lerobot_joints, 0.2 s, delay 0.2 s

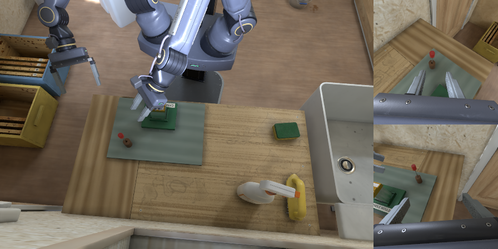R joints -6 9 -30 114 52 33 81, 495 -279 986, 64 38 -67, 51 -86 0, 110. L joints -61 43 -46 101 -118 -25 -71, 533 -61 971, 50 -44 -75, -70 -72 -4, 41. Torso joints 465. Base. Camera 791 171 1647, -36 -8 -93, -25 97 1
{"right_j1.pos": -6.0, "right_j2.pos": 9.0, "right_j3.pos": -29.6, "right_j4.pos": 114.2, "right_j5.pos": 52.2, "right_j6.pos": 32.8, "right_j7.pos": 81.1, "right_grip.pos": 100, "left_j1.pos": -61.2, "left_j2.pos": 42.9, "left_j3.pos": -46.3, "left_j4.pos": 101.0, "left_j5.pos": -118.1, "left_j6.pos": -24.8, "left_j7.pos": -71.2, "left_grip.pos": 38, "t1.pos": 464.5, "forward.pos": 0.0, "left.pos": 0.0, "turn_left.pos": 0.0}

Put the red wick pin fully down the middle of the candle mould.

{"right_j1.pos": -6.0, "right_j2.pos": 9.0, "right_j3.pos": -29.6, "right_j4.pos": 114.2, "right_j5.pos": 52.2, "right_j6.pos": 32.9, "right_j7.pos": 81.0, "right_grip.pos": 100, "left_j1.pos": -57.1, "left_j2.pos": 49.2, "left_j3.pos": -37.3, "left_j4.pos": 96.0, "left_j5.pos": -104.0, "left_j6.pos": -8.7, "left_j7.pos": -70.3, "left_grip.pos": 38, "t1.pos": 464.5, "forward.pos": 0.0, "left.pos": 0.1, "turn_left.pos": 0.0}
